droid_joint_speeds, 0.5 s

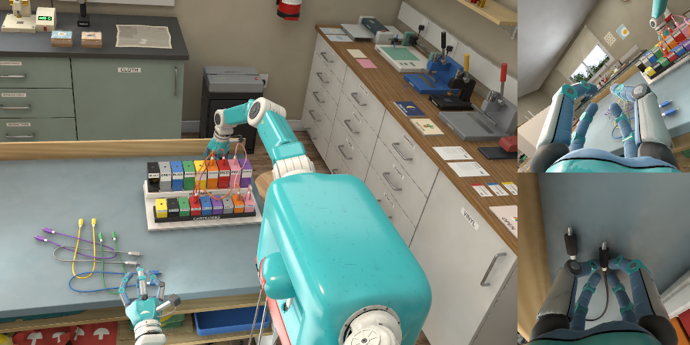R joints -16 95 -48 45 154 -48 -135, 105 -857 15, 12 -9 -99, 49 87 -2, 18, tips 0 -15 124, 17 0 123, 0 16 123, -15 0 124. L joints 59 20 -82 81 -136 -32 -72, 417 -153 183, 8 -96 26, -100 -8 0, 30, tips 0 22 123, 21 0 123, 0 -22 123, -22 0 123. Torso joints 510. Base. Camera 458 746 1123, -26 -78 -56, -96 23 12

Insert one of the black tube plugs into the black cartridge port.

[0.00, 0.00, 0.00, 0.01, 0.00, 0.00, 0.00, 1.00, 0.000, 0.013, -0.006, -0.016, 0.000, -0.008, 0.000, -0.016, -0.007, 0.018, 0.000, -0.008, 0.00, 0.00, 0.00, 0.00, 0.00, 0.00, 0.00, 0.77, 0.000, 0.000, 0.000, 0.000, 0.000, 0.000, 0.000, 0.000, 0.000, 0.000, 0.000, 0.000, 0.000, 0.000, 0.000, 0.000]
